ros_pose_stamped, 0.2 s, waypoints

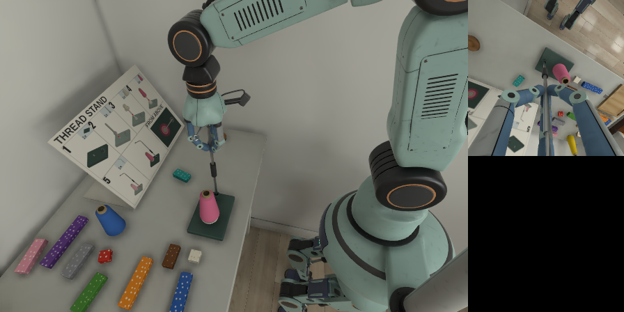R 407 45 257, -3 2 -100, -7 100 2, 3, tips 0 -11 146, 9 5 147, -6 3 146. Base. Camera 209 419 668, 23 -64 -73, -94 -33 -1
pose: {position: {x: 0.4066, y: 0.0451, z: 0.2565}, orientation: {x: 0.035, y: -0.999, z: -0.011, w: 0.012}}
gripper: {position: 0.0029}
thumb: {thumb_x: 0.0000, thumb_y: -0.0110, thumb_z: 0.1461}
index: {index_x: 0.0088, index_y: 0.0050, index_z: 0.1470}
middle: {middle_x: -0.0064, middle_y: 0.0034, middle_z: 0.1460}
base: {forward: 0.0000, left: 0.0000, turn_left: 0.000}

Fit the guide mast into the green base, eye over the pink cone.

pose: {position: {x: 0.4066, y: 0.0451, z: 0.2515}, orientation: {x: 0.035, y: -0.999, z: -0.011, w: 0.012}}
gripper: {position: 0.0000}
thumb: {thumb_x: 0.0000, thumb_y: -0.0030, thumb_z: 0.1422}
index: {index_x: -0.0024, index_y: -0.0027, index_z: 0.1400}
middle: {middle_x: 0.0029, middle_y: -0.0014, middle_z: 0.1402}
base: {forward: -0.0001, left: -0.0001, turn_left: 0.000}
